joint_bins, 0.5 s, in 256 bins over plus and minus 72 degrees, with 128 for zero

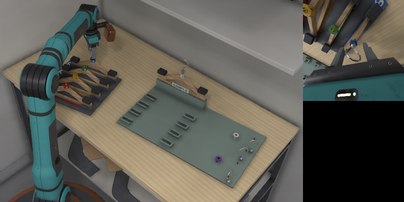R joints -16 6 94 0 80 55, 692 182 149, 0 0 -100, 63 78 0, 56. Camera -612 -798 1376, 65 32 -69, 46 -89 3

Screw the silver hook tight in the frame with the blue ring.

128 128 128 128 128 228 130
